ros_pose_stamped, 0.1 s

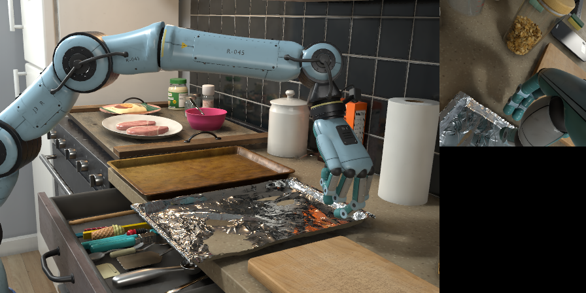R 877 -457 65, -1 26 -97, 3 -97 -26, 20, tips 18 37 148, 28 74 149, 7 75 149, -12 48 79, -26 46 71. Camera 245 -1101 395, 48 84 -25, 87 -49 3
pose: {position: {x: 0.8771, y: -0.4572, z: 0.0647}, orientation: {x: -0.991, y: -0.016, z: 0.002, w: 0.131}}
gripper: {position: 0.0198}
thumb: {thumb_x: 0.0181, thumb_y: 0.0368, thumb_z: 0.1481}
index: {index_x: 0.0281, index_y: 0.0743, index_z: 0.1494}
middle: {middle_x: 0.0074, middle_y: 0.0746, middle_z: 0.1488}
ring: {ring_x: -0.0119, ring_y: 0.0477, ring_z: 0.0789}
little: {little_x: -0.0258, little_y: 0.0464, little_z: 0.0713}

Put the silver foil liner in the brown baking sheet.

pose: {position: {x: 0.8787, y: -0.4584, z: 0.0525}, orientation: {x: -0.991, y: -0.018, z: 0.003, w: 0.130}}
thumb: {thumb_x: 0.0182, thumb_y: 0.0361, thumb_z: 0.1482}
middle: {middle_x: 0.0074, middle_y: 0.0745, middle_z: 0.1488}
ring: {ring_x: -0.0115, ring_y: 0.0478, ring_z: 0.0787}
little: {little_x: -0.0254, little_y: 0.0463, little_z: 0.0708}
